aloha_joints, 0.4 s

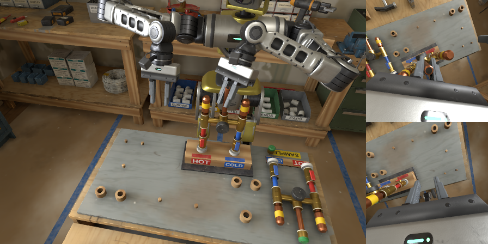R joints 136 64 -121 123 -83 82 62, 405 -270 264, 29 -4 -96, -14 -99 0, 35. L joints 90 10 -67 103 -107 97 51, 423 -66 290, 36 -27 -89, -61 -79 -1, 15. Torso joints 434. Base. Camera 1016 -125 739, -73 -8 -67, -12 99 0
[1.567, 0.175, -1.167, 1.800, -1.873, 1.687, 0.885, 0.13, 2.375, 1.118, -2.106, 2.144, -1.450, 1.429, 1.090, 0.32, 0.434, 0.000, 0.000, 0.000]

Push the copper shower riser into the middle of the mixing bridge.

[1.519, 0.186, -1.206, 1.808, -1.915, 1.644, 0.882, 0.00, 2.370, 1.115, -2.108, 2.135, -1.450, 1.426, 1.085, 0.32, 0.434, 0.000, 0.000, 0.000]
